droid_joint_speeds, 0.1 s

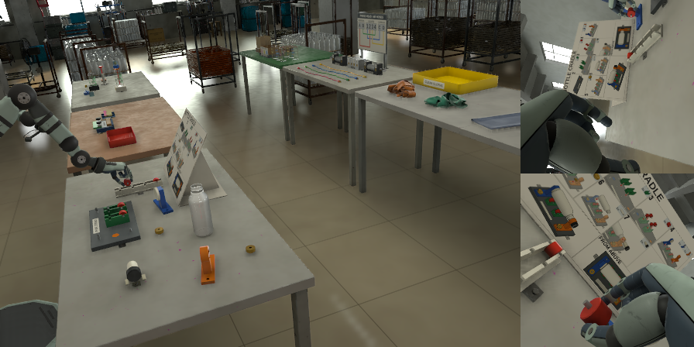R joints 132 4 -7 112 11 34 15, 576 -312 92, 29 -10 -95, 90 -32 31, 14, tips 13 21 104, 13 56 106, 6 38 53, -8 36 47. L joints 126 60 50 121 19 7 -100, 524 157 173, 47 -5 -88, -43 86 -28, 30, tips 13 -10 105, 13 -68 105, 5 -36 62, -8 -34 55. Torso joints 666. Base. Camera -47 -1965 794, 57 72 -40, 75 -65 -10

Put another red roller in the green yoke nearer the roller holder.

[0.25, 0.36, -0.49, 0.61, -0.64, 0.48, -0.69, 1.00, 0.000, 0.000, 0.000, 0.000, 0.000, 0.000, 0.000, 0.000, 0.000, 0.000, 0.000, 0.000, 0.00, 0.00, 0.00, 0.00, 0.00, 0.00, 0.00, 0.62, 0.000, 0.000, 0.000, 0.000, 0.000, 0.000, 0.000, 0.000, 0.000, 0.000, 0.000, 0.000, 0.000, 0.000, 0.000, 0.00]
